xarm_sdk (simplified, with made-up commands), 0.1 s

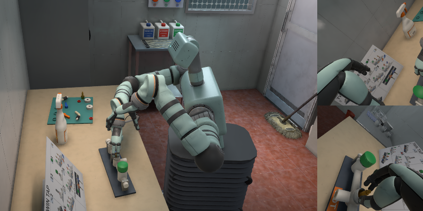R 438 229 101, 0 0 -100, 12 99 0, 20, tips 12 23 105, 20 56 105, 5 55 105. L 406 365 329, -1 0 -100, -100 0 1, 81, tips 13 10 103, 18 -89 104, 3 -90 105. Base. Camera 347 1303 973, -5 -86 -50, -100 1 8
right.set_servo_cartesian([438.0, 229.0, 100.9, -180.0, 0.0, 172.9])
right.set_gripper_position(213)
right.move_thumb(12.4, 22.9, 104.7)
right.move_index(20.1, 56.0, 105.3)
right.move_middle(4.8, 55.4, 105.0)
left.set_servo_cartesian([406.0, 364.9, 329.3, 179.6, -0.1, -89.8])
left.set_gripper_position(850)
left.move_thumb(12.7, 10.3, 103.3)
left.move_index(17.8, -89.0, 104.3)
left.move_middle(3.5, -89.5, 105.2)
base.move(0.0, 0.0, 0.0)

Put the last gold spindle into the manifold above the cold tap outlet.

right.set_servo_cartesian([437.9, 228.6, 105.2, -180.0, 0.0, 172.9])
right.set_gripper_position(211)
right.move_thumb(12.4, 23.1, 104.7)
right.move_index(20.1, 56.7, 104.9)
right.move_middle(4.8, 55.5, 104.9)
left.set_servo_cartesian([406.0, 364.9, 329.4, 179.6, -0.1, -89.8])
